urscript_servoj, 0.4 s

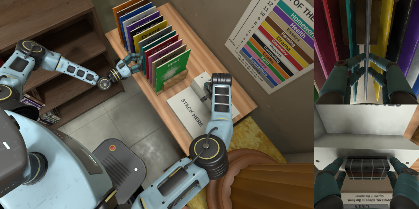R joints 95 18 -127 50 -77 52 137, 692 -205 903, 33 -8 -94, 24 97 0, 103, tips 19 -60 131, 19 59 131, -19 59 131, -19 -59 131. L joints 54 50 -103 96 -61 -58 45, 591 193 899, 98 -21 0, 21 98 -3, 0, tips 19 9 131, 19 -7 131, -19 -8 131, -19 8 131. Torso joints 726. Base. Camera 239 -181 1724, 25 18 -95, 65 -76 3
servoj([1.6564, 0.3058, -2.2097, 0.8730, -1.3520, 0.9063, 2.3901]) # right
rq_move(20) # right
set_thumb([0.019, -0.060, 0.131]) # right
set_index([0.019, 0.059, 0.131]) # right
set_middle([-0.019, 0.059, 0.131]) # right
set_ring([-0.019, -0.059, 0.131]) # right
servoj([0.9350, 0.8663, -1.7990, 1.6790, -1.0726, -1.0044, 0.7821]) # left
rq_move(255) # left
set_thumb([0.019, 0.009, 0.131]) # left
set_index([0.019, -0.007, 0.131]) # left
set_middle([-0.019, -0.008, 0.131]) # left
set_ring([-0.019, 0.008, 0.131]) # left
set_torso([0.726])
set_base([0.000, 0.000, 0.0000])

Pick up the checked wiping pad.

servoj([1.6563, 0.3059, -2.2102, 0.8730, -1.3527, 0.9054, 2.3909]) # right
rq_move(47) # right
set_thumb([0.019, -0.053, 0.131]) # right
set_index([0.019, 0.053, 0.132]) # right
set_middle([-0.019, 0.053, 0.132]) # right
set_ring([-0.019, -0.053, 0.132]) # right
servoj([0.9351, 0.8639, -1.7984, 1.6754, -1.0721, -1.0031, 0.7836]) # left
rq_move(254) # left
set_thumb([0.019, -0.013, 0.118]) # left
set_index([0.019, 0.024, 0.109]) # left
set_middle([-0.019, 0.024, 0.109]) # left
set_ring([-0.019, -0.024, 0.109]) # left
set_base([0.000, 0.000, -0.0001])
